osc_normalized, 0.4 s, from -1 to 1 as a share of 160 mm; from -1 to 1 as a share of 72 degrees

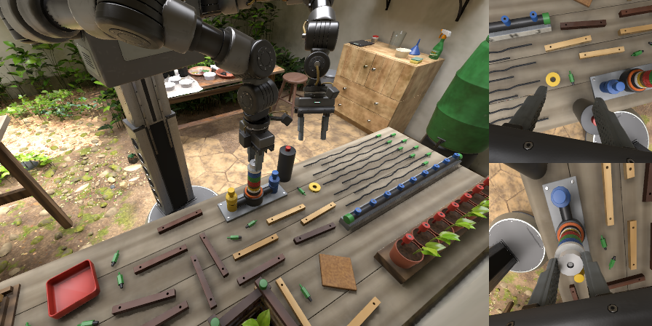R 530 36 184, 0 0 -100, 96 -27 0, 31. L 594 235 211, 32 -28 -91, -66 -75 0, 62. Camera 864 -336 627, -53 52 -67, 70 71 0

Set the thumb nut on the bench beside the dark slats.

[0.004, -0.001, 0.016, 0.001, 0.000, 0.707, 1.00, 0.000, 0.000, 0.000, 0.000, 0.000, 0.000, -0.13]
